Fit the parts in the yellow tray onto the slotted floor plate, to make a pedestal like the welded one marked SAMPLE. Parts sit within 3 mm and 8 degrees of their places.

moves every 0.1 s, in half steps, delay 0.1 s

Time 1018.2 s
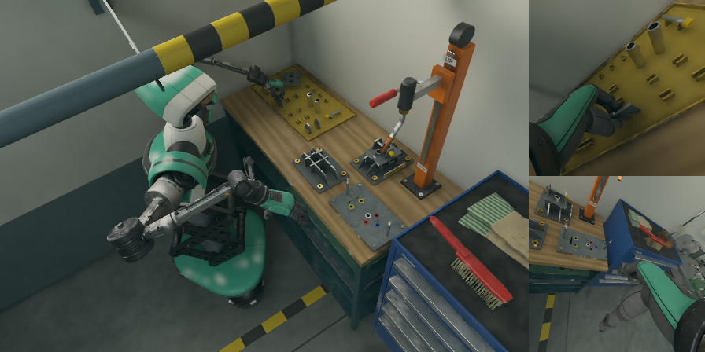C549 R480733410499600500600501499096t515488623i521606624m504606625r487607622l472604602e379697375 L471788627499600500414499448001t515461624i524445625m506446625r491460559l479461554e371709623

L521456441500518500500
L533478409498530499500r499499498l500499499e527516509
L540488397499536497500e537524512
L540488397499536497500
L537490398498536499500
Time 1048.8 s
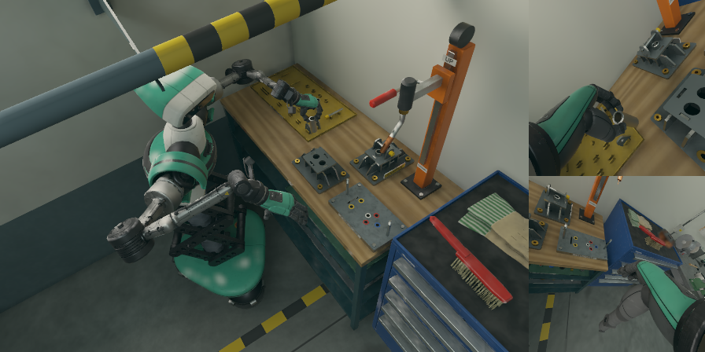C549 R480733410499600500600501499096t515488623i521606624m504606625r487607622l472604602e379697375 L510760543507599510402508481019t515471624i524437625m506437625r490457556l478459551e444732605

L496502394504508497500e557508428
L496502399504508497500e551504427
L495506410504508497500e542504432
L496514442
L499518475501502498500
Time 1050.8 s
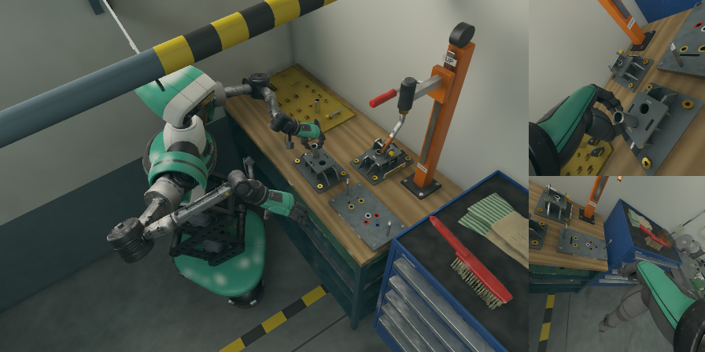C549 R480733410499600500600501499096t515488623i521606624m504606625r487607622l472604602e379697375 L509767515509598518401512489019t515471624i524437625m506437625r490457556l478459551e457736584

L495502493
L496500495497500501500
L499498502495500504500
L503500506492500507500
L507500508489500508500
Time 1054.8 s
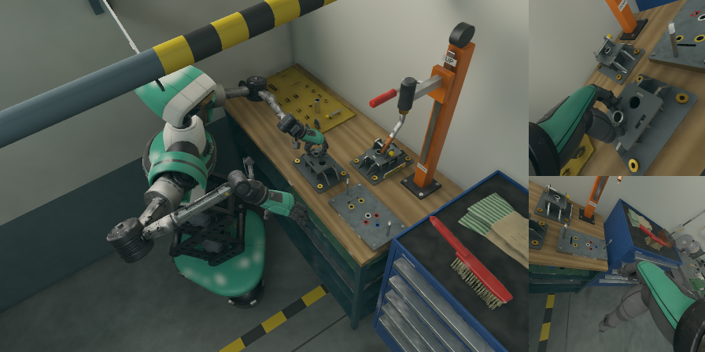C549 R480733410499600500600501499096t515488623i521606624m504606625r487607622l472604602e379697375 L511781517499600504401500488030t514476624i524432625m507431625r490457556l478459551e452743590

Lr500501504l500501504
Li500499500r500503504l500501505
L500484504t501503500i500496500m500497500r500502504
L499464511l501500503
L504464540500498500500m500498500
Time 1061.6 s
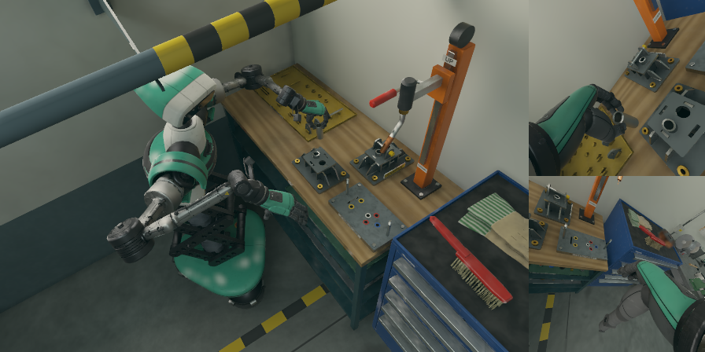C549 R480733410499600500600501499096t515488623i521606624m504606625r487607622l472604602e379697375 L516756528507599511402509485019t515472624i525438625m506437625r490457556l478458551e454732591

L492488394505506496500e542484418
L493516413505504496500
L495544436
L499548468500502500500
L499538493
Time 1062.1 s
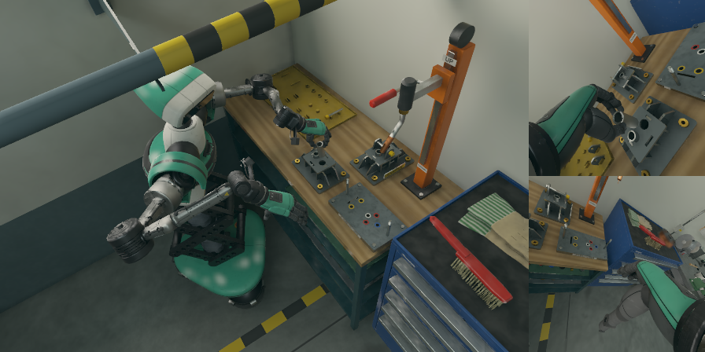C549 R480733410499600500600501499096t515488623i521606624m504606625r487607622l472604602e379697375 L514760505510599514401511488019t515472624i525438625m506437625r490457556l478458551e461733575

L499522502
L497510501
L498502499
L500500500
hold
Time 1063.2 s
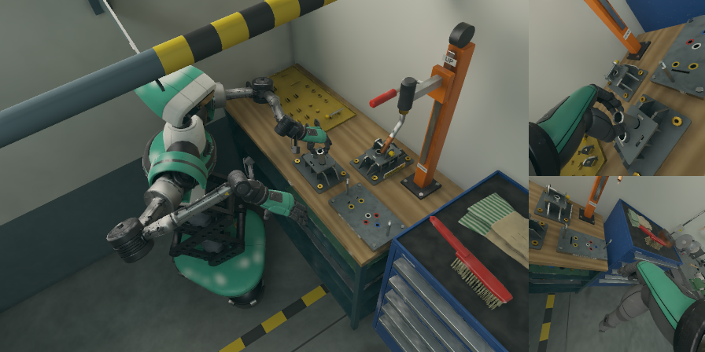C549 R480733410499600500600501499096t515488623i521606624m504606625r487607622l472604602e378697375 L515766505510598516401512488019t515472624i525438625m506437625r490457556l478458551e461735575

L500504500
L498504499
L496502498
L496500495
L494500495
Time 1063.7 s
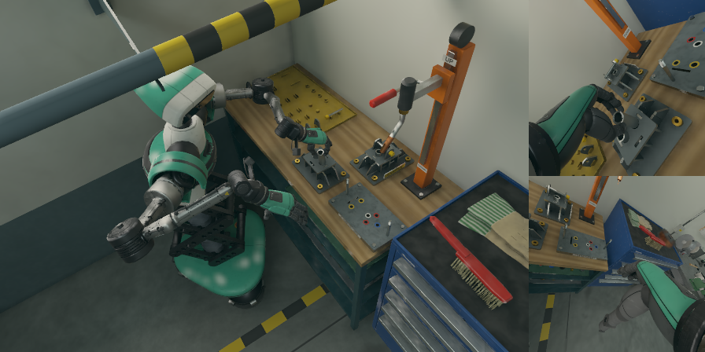C549 R480733410499600500600501499096t515488623i521606624m504606625r487607622l472604602e378697375 L515767505510598516401512488019t515472624i525438625m506437625r490457556l478458551e461736575

L496500495499500502500
L500500500495500504500
L503500506492500507500
L506502510489500508500
L508502511489500508500
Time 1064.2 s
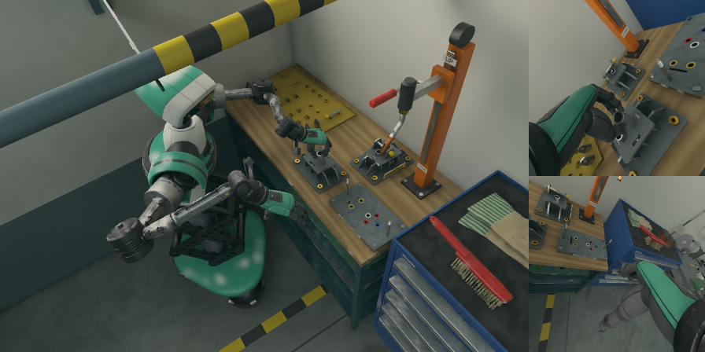C549 R480733410499600500600501499096t515488623i521606624m504606625r487607622l472604602e378697375 L515767505507599512401508488019t515472624i525438625m506437625r490457556l478458551e460737576

L506502510489500508500
L506502510490500506500
L506504510492500507500
L503500506494500503500
L501498503497500501500
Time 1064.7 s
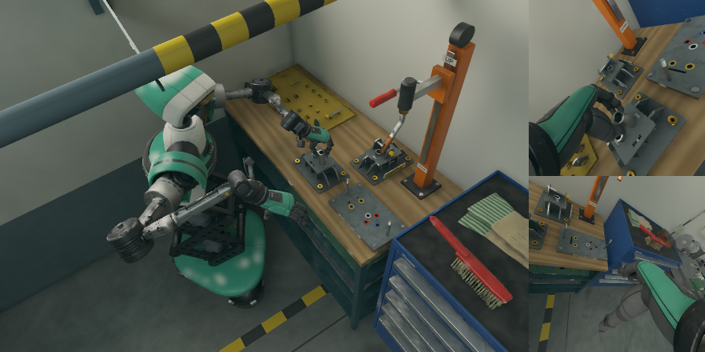C549 R480733410499600500600501499096t515488623i521606624m504606625r487607622l472604602e378697375 L516769507500600503401500487019t515472624i525438625m506437625r490457556l478458551e458738579

L500498500
hold
hold
L500506500e501496503
L501514503
L501522503
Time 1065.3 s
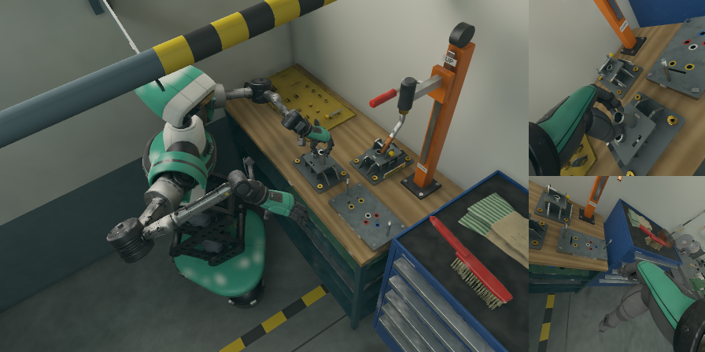C549 R480733410499600500600501499096t515488623i521606624m504606625r487607622l472604602e379697375 L516770507500600503401500488019t515472624i525438625m506437625r490457556l478458551e458738580

L499528502
L500530500
L498530499
L498526499
L500522500
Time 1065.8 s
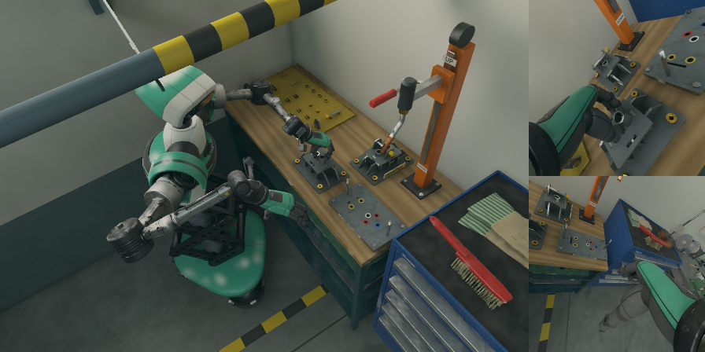C549 R480733410499600500600501499096t515488623i521606624m504606625r487607622l472604602e378697375 L516778507500600503401500488019t515472624i525438625m506437625r490457556l478458551e457742580

L500516500
L499510502t504480494
L499504502
L498502499
hold
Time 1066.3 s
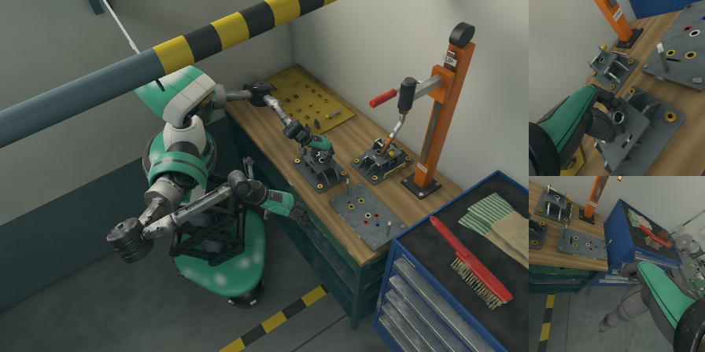C549 R480733410499600500600501499096t515488623i521606624m504606625r487607622l472604602e378697375 L517781507500600503401501488019t516472624i525438625m506437625r490457556l478458551e457743580

hold
L500498500
hold
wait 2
L500500500t501482495i497510497m500507498
Lt500492498i499505499m500503499
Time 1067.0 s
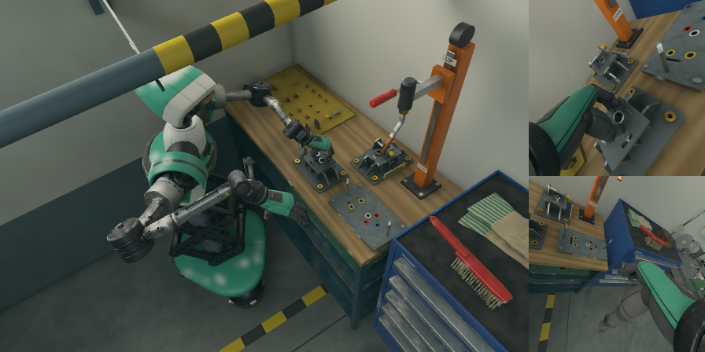C549 R480733410499600500600501499096t515488623i521606624m504606625r487607622l472604602e379697375 L517781507500600503401500488019t517472624i525438625m506438625r490457556l478458551e457743580

Lt500501500i501500500m500500499
Li501499500m500499500
Lt501501500i500498500m500498500
Lt501502500i500498500m500498500
Lt500504500i500496500m500496500
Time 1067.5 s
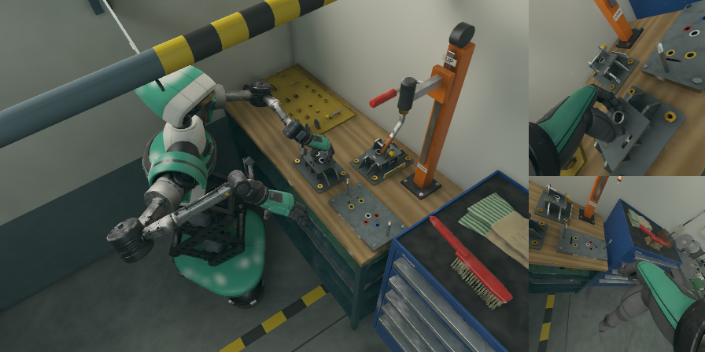C549 R480733410499600500600501499096t515488623i521606624m504606625r487607622l472604602e379697375 L517781507500600503401500488024t516474624i525436626m506435625r490457556l478458551e457743580

Lt499505500i499493500m500494500r500501502l500502504
Lt499502500r500502506l500501503
Lr500501504l501502505
Lt499499500l501500503
L499484502r500500502l500500503
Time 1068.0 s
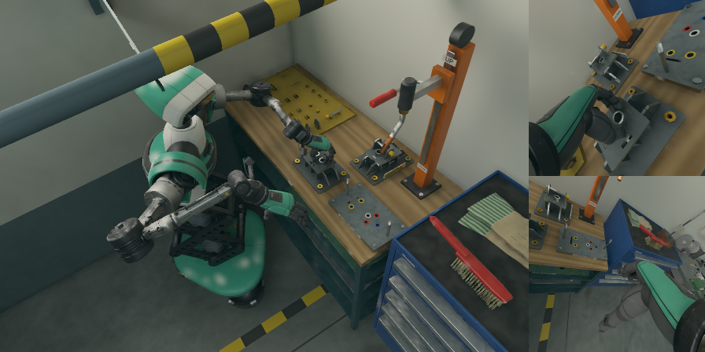C549 R480733410499600500600501499096t515488623i521606624m504606625r487607622l472604602e379697375 L517781507500600503401500488034t516478624i524429626m506429625r490459561l478460555e457743580

L498462504t499498500i500503499m500501500r500501505l500501504
L494456529500494500500t500495500i500507499m500505500
L490466562500488500500t500495500i500506500
L486482587499484502500t500495500i500504500m500505500l501500500
L484496600497482501500t500496500i500503500m500505500e461492570
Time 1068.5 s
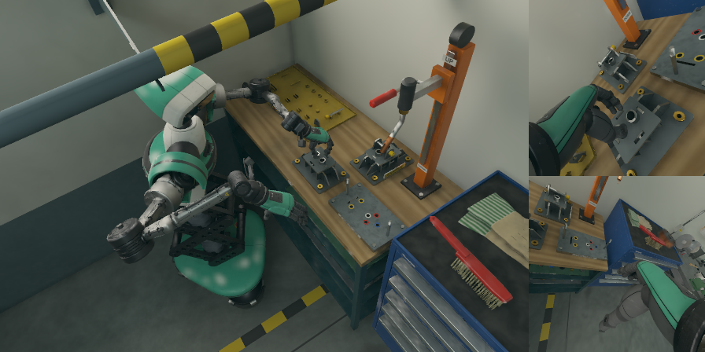C549 R480733410499600500600501499096t515488623i521606624m504606625r487607622l472604602e379697375 L515773516500600502402501482024t515473624i524435625m506433625r490460566l478461560e454741589

L483504602497482501500t500499500i500501500m501500500
L483504602500482500500t500494498i499504499m500502499r500500499l500500499
L483504602500480500500t500498500i500501500m500501500r501500500l500499500
L483504602499480502500t500495499i500502499m500503499
L483506602499480502500t501492498i499504499m500505499r500500497l500500498e441482557
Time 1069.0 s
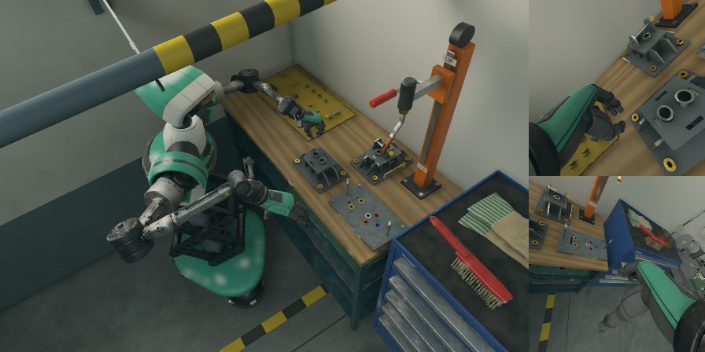C549 R480733410499600500600501499096t515488623i521606624m504606625r487607622l472604602e378697375 L510774544500600501407500465015t515468624i524438625m506437625r490460565l479461559e439739607

L485504603500482500500t500502500i500499500m500499500r499500500l500501500
L486506596500482500500t500499500i500500501m500501500
L485510589499484502500t499505502i501497501m500498501r500500502
L489518560499488502500
L495524527i500499500
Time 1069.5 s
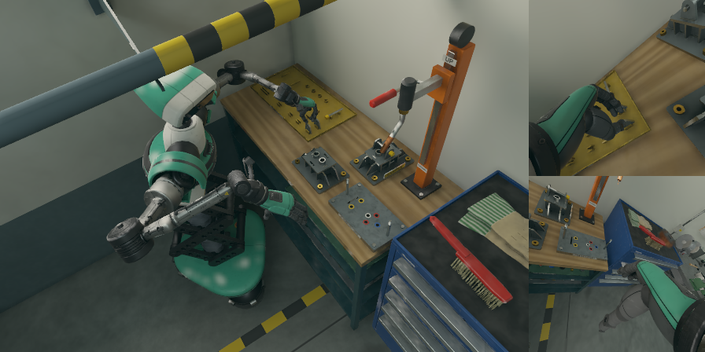C549 R480733410499600500600501500096t515488623i521606624m504606625r487607622l472604602e378697375 L506776569499600499414499450014t515467624i524438625m506438625r490460566l478461559e424735618

L499522506
L502512501
L500506500
hold
hold
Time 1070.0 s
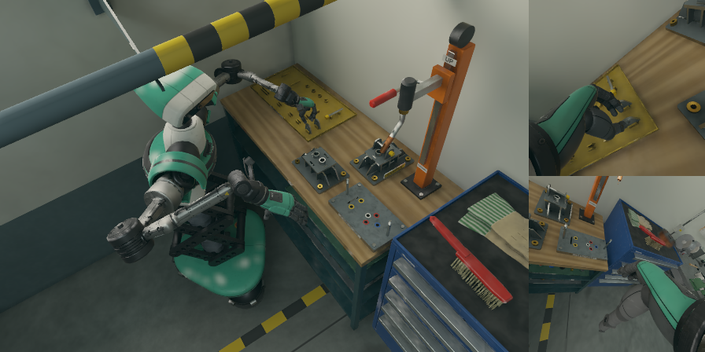C549 R480733410499600500600501499096t515488623i521606624m504606625r487607622l472604602e379697375 L506780571499600499414499449016t515469625i524438625m506438625r490460566l478461559e424735618

hold
hold
L496522503502500501500
L495544504504498500500
L498552504
L499548502500500500500t500496500i500502500m500502500
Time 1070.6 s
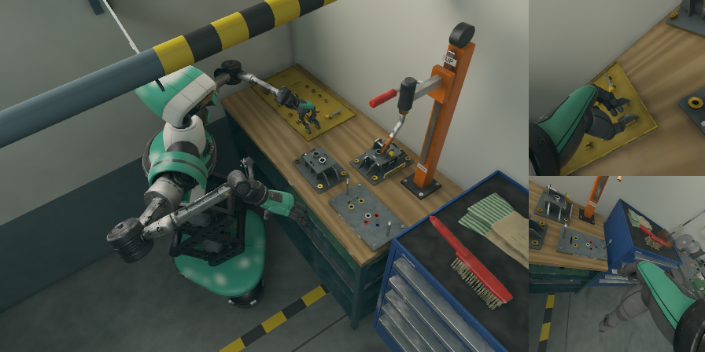C549 R480733410499600500600501499096t515488623i521606624m504606625r487607622l472604602e378697375 L505786572499600501415500448016t515469625i524438625m506438625r490460566l478461559e423738618

L500536500t500494500i500504500m500504500
L500522500t500494500i500504500m500505500
L500510500t500495500i500505500m500505500
Lt500495500i500505500m500505500
Lt500495500i500505500m500500501
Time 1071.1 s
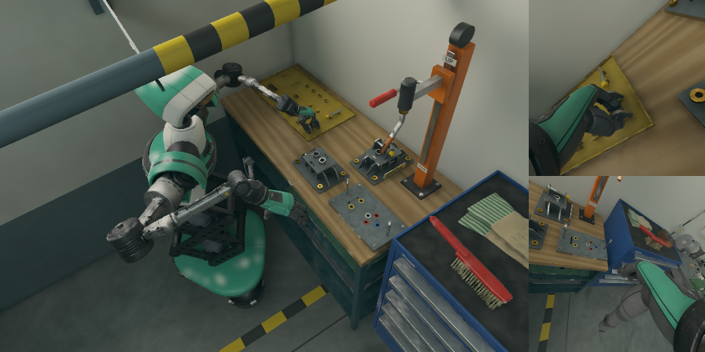C549 R480733410499600500600501499096t515488623i521606624m504606625r487607622l472604602e378697375 L505793572499600501414499448004t515462625i524443625m506443625r490460566l478461559e423739618

Lt500495498i500501499m500501499
Lt501488495i499504498m500505497r500500498l501499498
Lt502481492i498508496m499509495r500500497
L500498500t502480492i498510496m499510495r500500497l501499497
L500494500r500500497
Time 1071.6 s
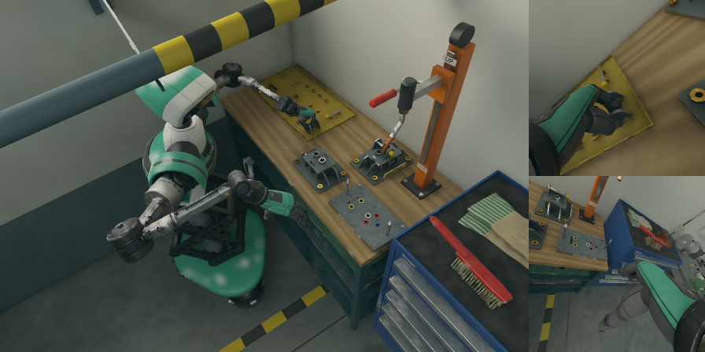C549 R480733410499600500600501499096t515488623i521606624m504606625r487607622l472604602e379697375 L505793572499600501414499448001t515460624i524444625m506444625r490460564l479461558e423739618

L500488500r500500497l500500498
L500478500r500500497l500500498e500488504
L500470496r500500497l500500498e504486502
L505460482
L510452463r500499497l500499498
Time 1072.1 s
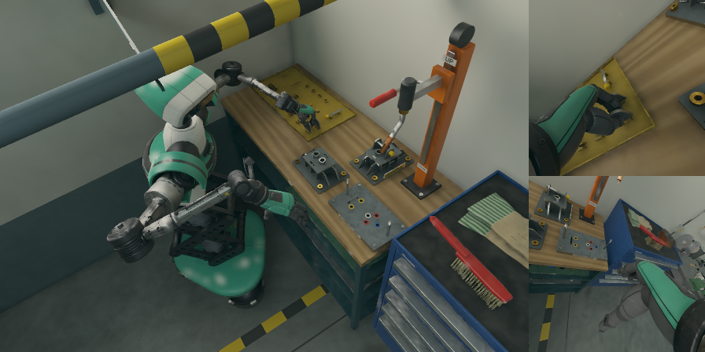C549 R480733410499600500600501499096t515488623i521606624m504606625r487607622l472604602e378696375 L505788571499600501414500448001t515460624i524444625m506444625r490460559l479460554e424737618

L519456433503500499500
L526462410
L529466400503500499500r500499499l500499498
L529464400504500497500e579508426
L527464399504500497500e576496422
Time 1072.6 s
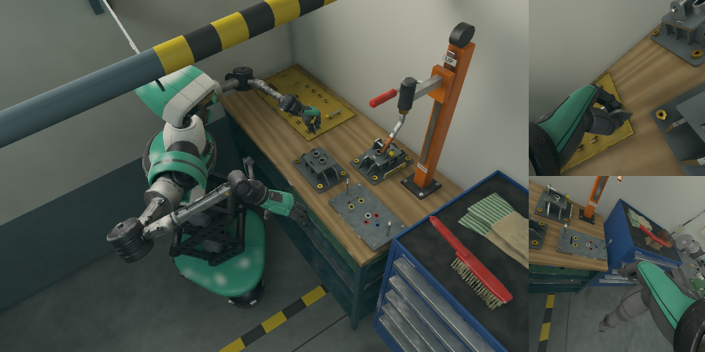C549 R480733410499600500600501499096t515488623i521606624m504606625r487607622l472604602e379697375 L512778550500600503414501448001t515460624i524444625m506444625r490459557l478459551e443741603

L526466401504500497500t503481492r499499499e568492416
L526466401504500497500e562490411
L525470403504500497500e554488409
L523490413503500499500e541494417
L521510430e526500432
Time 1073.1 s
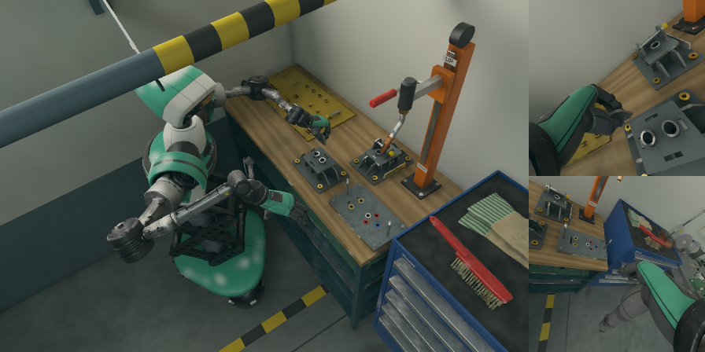C549 R480733410499600500600501499096t515488623i521606624m504606625r487607622l472604602e379697375 L520769524502600507415505448001t515460624i524444625m506444625r490458556l478458551e459739579

L512524459501500498500
L502528488
L499522502
L499512502
hold
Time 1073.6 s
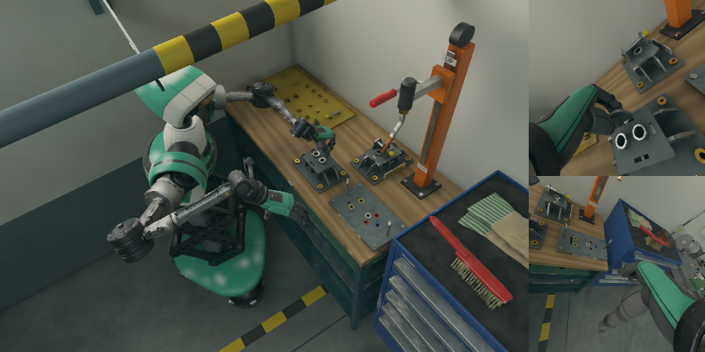C549 R480733410499600500600501499096t515488623i521606624m504606625r487607622l472604602e379697375 L522775517502600508415506448001t515460624i524444625m506444625r490458556l478458551e460741574

hold
hold
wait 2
L498500499502502501500
L495502497503506504500
L495502497503506504500
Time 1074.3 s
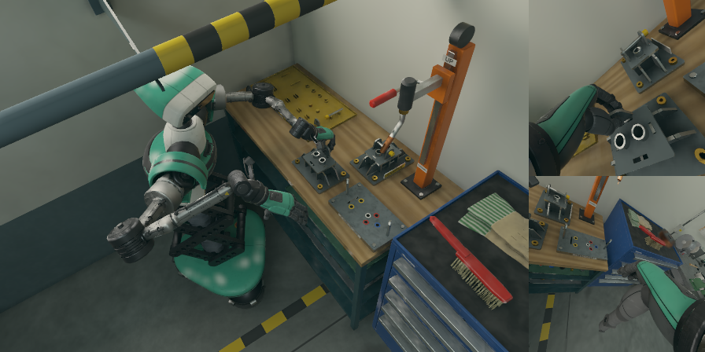C549 R480733410499600500600501499096t515488623i521606624m504606625r487607622l472604602e379697375 L522776516501600508414505449001t515460624i524444625m506444625r490458556l478458551e460741574

L496504498503502504500
L498504499
L500504500502500501500
L502502501
L504500502
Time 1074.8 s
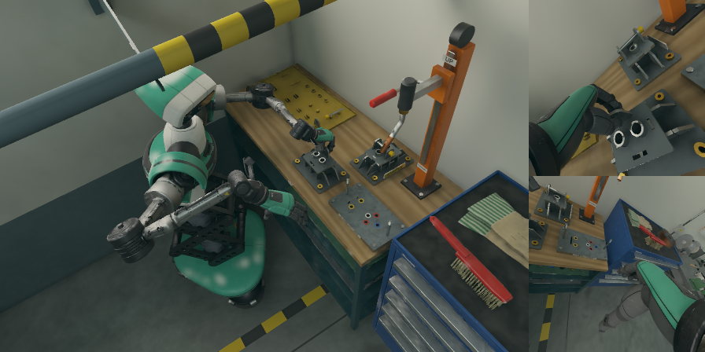C549 R480733410499600500600501499096t515488623i521606624m504606625r487607622l472604602e379697375 L521777516499599510413504451001t515460624i524444625m506444625r490458556l478458551e460741574

L504500502
L504500502
L502502501t503482493i497511496r500499500
L501502498498500499500
L497504496495500497500
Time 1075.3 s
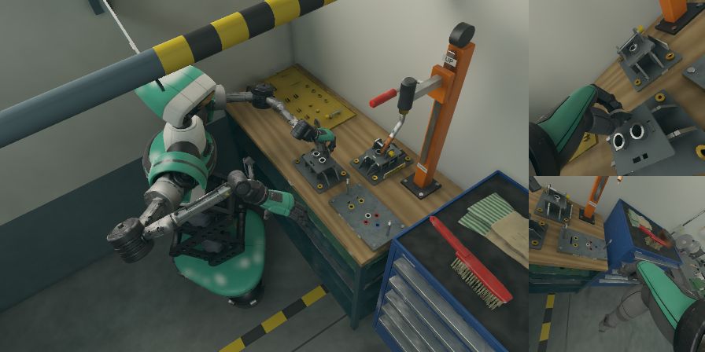C549 R480733410499600500600501499096t515488623i521606624m504606625r487607622l472604602e379697375 L522777516499600510413504451001t515460624i524444625m506444625r490457556l478458551e460741574

L496506498493500496500
L496506500493500496500
L496508503491500495500
L496510503
L496512503
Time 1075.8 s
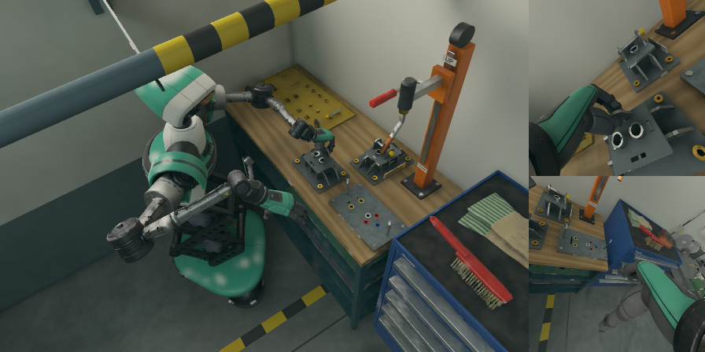C549 R480733410499600500600501499096t515488623i521606624m504606625r487607622l472604602e379697375 L521778516504600503413505450001t515460624i523444625m506444624r490457556l478458551e458743577

L499512502499500502500
hold
hold
hold
Lt501490497i499505498m500505498
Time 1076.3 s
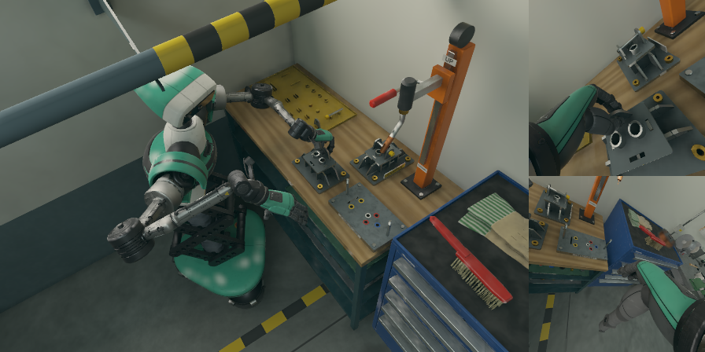C549 R480733410499600500600501499096t515488623i521606624m504606625r487607622l472604602e379697375 L521779516503600502413504450001t515460624i523444625m506444625r490457556l478458551e458744577

Lt499500500i500501500m500501500
Lt500501500i500499500m500499500
Lt500501500i500498500m500498500
Lt500501500i500498500m500498500
Lt500502500i500497500m500497500
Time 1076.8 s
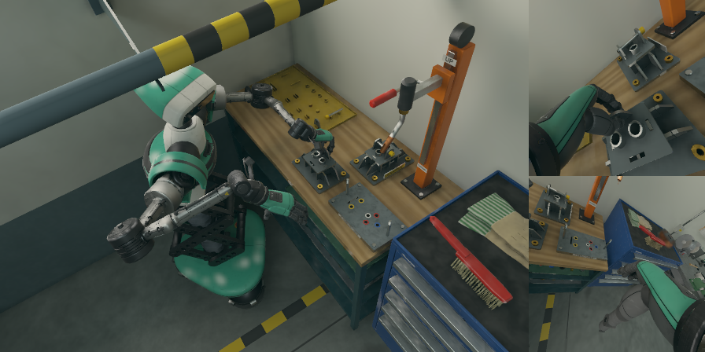C549 R480733410499600500600501499096t515488623i521606624m504606625r487607622l472604602e379697375 L521780516503600503413504450005t515462625i524442625m507442625r490457556l478458551e458744577

Lt500503500i500497500m500497500
hold
Lt500503500m499500500r500501502l500501501
Lm500501500r500502506l501502505
L500488500r500501504l500501504
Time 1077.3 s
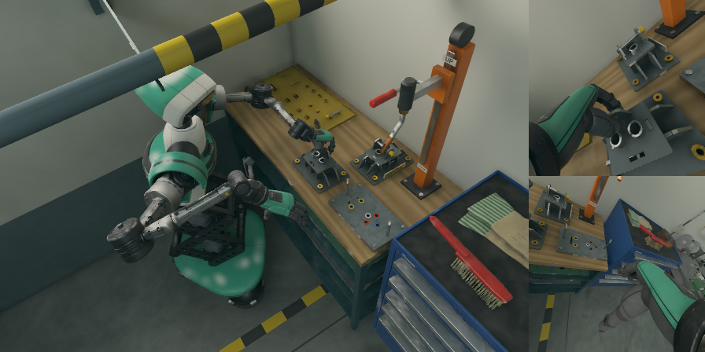C549 R480733410499600500600501499096t515488623i521606624m504606625r487607622l472604602e379697375 L521780516503600503413504450012t515466625i524439625m506439625r490458557l478459551e458744577

L500466500m500500501r500503504l501501506
L499440502m500499500r500502504e508470502
L498418508l501501504
L498424530t500502500i500499500m500498500l500500502
L496456563499500502500r500499502
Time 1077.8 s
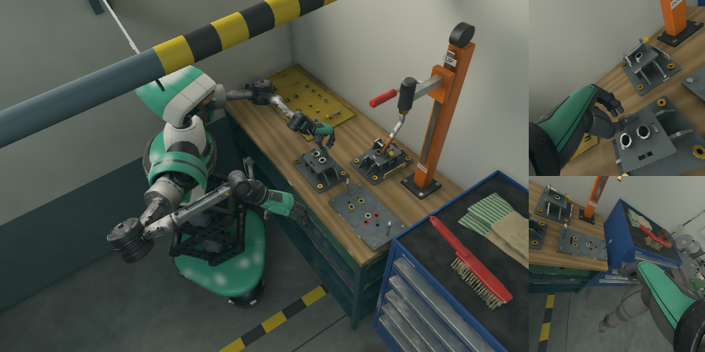C549 R480733410499600500600501499096t515488623i521606624m504606625r487607622l472604602e378697375 L521765518504600502413504450013t515467625i524439625m506439625r490461564l479461559e459737579

L496488586i500499500
L495510597
L492522597499500502500e452504576
L492526597498498504500e449500573
L493526596e447498567
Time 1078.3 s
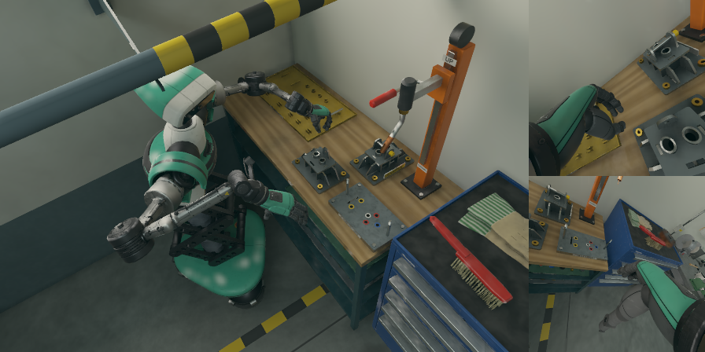C549 R480733410499600500600501499096t515488623i521606624m504606625r487607622l472604602e378697375 L519765542502600501413503450016t514469625i524438625m506438625r490460566l478461560e448738598

L493526596
L494522598499498502500
L494524598
L494526594499500502500
L494528585
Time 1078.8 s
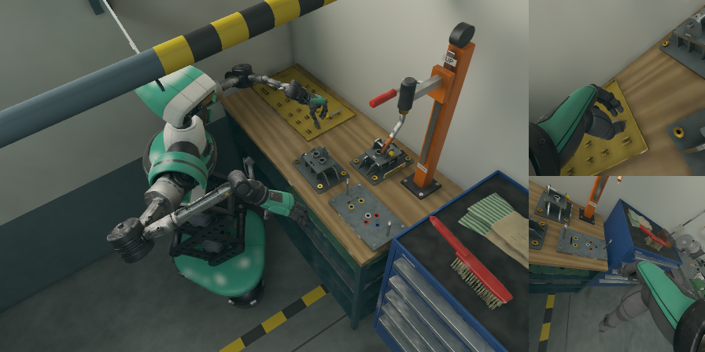C549 R480733410499600500600501499096t515488623i521606624m504606625r487607622l472604602e378697375 L517772568500600500414500449016t514469625i524438625m506438625r490460566l478461560e432737613

L496530561
L499530529500498500500
L499524506
L500514500
L500506500500500500500
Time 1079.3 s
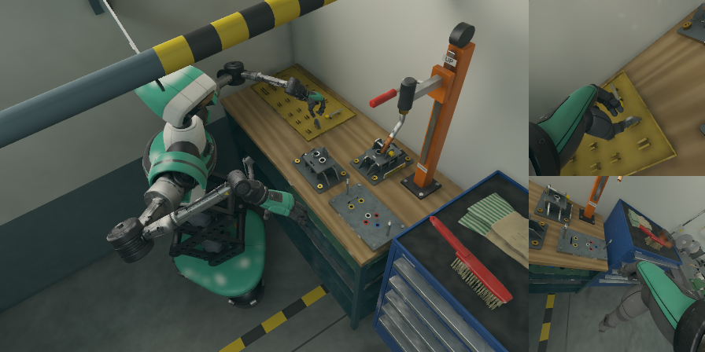C549 R480733410499600500600501499096t515488623i521606624m504606625r487607622l472604602e378697375 L517780578499600500414500449016t514469625i524438625m506438625r490460566l478461560e427737617

hold
hold
hold
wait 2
L498522499
L498544499e498504499
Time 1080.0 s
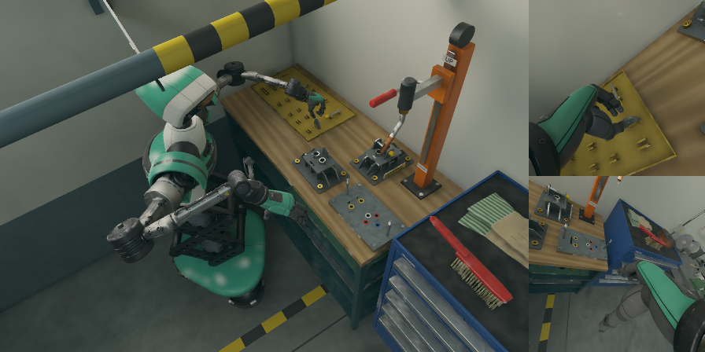C549 R480733410499600500600501499096t515488623i521606624m504606625r487607622l472604602e379697375 L517782578499600500414499449016t514469625i524438625m506438625r490460566l478461560e427738616

L499552502
L501546503500500500500t501496500i500503500m500503500
L498536499t501493500i500505500m500505500
L498522499i500505500m500505500
L500510500t500494500i500506500m500505500
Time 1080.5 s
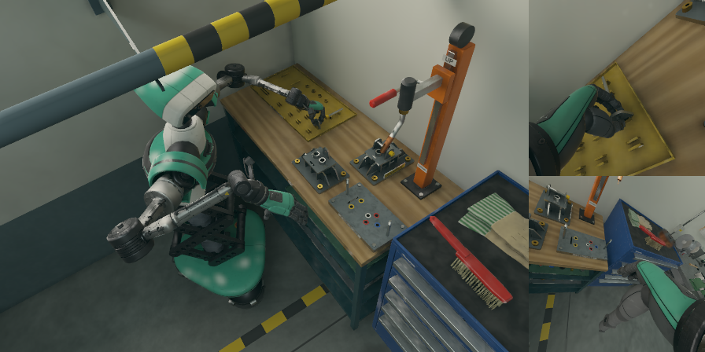C549 R480733410499600500600501499096t515488623i521606624m504606625r487607622l472604602e379697375 L516793579499600500414499449006t515463625i524442626m506442626r490460566l478461560e426740616

Lt500494500i500506500m500505500
Lt500498499i500501499m500501499
Lt501490496i499504498m500503498r500500499l501500499
Lt502483493i498507497m499507496r500500497l501500497
Lt502479491i498510496m499510495
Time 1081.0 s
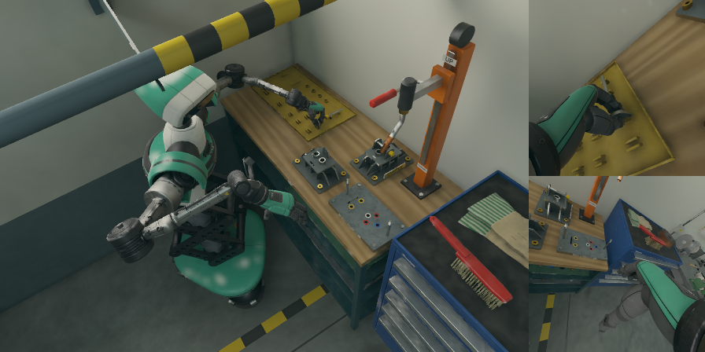C549 R480733410499600500600501499096t515488623i521606624m504606625r487607622l472604602e379697375 L517793579499600500414499449002t515461624i524444626m506444625r490460565l479461558e426740616

Lt502481492r500500497l501500497
L500494500r500500497l501500498
L498488499i497511496l500500498
L498478499r500500497l500500498
L499470497
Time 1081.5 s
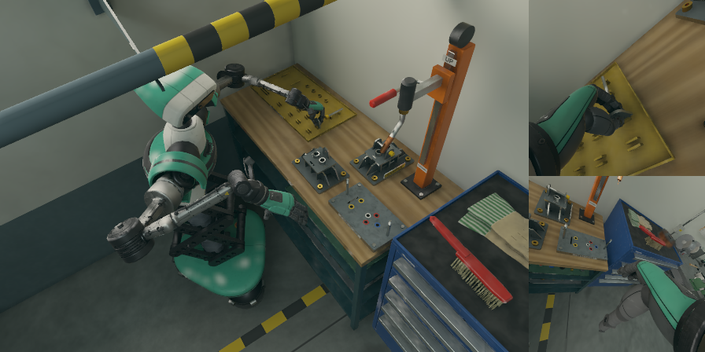C549 R480733410499600500600501499096t515488623i521606624m504606625r487607622l472604602e379697375 L516791578499600500414499449001t515460624i524444626m506444625r490460560l479461555e426739616

L497460485r500499497l500499498
L495454466
L491458439503500499500
L488466415r500499499l500499498
L486470405503500499500e552508461
